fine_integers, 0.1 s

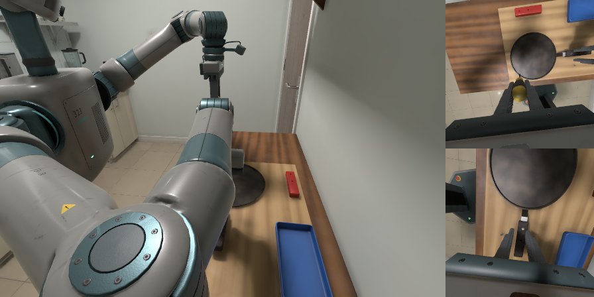R 485 -199 92, -1 0 -100, 96 -26 -1, 32. L 510 80 265, 0 0 -100, -24 -97 0, 29. Base. Camera 455 -623 505, 9 87 -49, 99 -12 -2
48521,-19880,9213,-24941,-19038,87,3184,51020,7974,26482,-31166,3732,55,2868,0,0,0

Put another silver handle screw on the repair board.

49599,-19592,9219,-24977,-19073,4,3184,50964,7980,26545,-31169,3732,47,11,-11,-15,2
